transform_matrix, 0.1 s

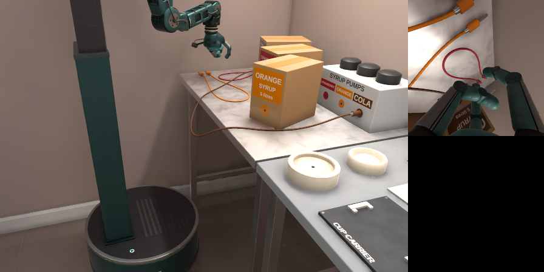R 474 219 922, 51 35 -78, 64 45 62, 35, tips 0 30 106, 21 12 153, -21 12 153. Base. Camera -136 -1219 1290, 30 84 -45, 94 -34 0
matrix: -0.570 0.644 0.510 0.474 0.822 0.449 0.351 0.219 -0.003 0.619 -0.785 0.922; gripper: 0.035; thumb: 0.000 0.030 0.106; index: 0.021 0.012 0.153; middle: -0.021 0.012 0.153
base: 0.000 0.000 0.000

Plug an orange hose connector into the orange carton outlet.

matrix: -0.691 0.566 0.449 0.458 0.722 0.544 0.427 0.235 -0.003 0.619 -0.785 0.920
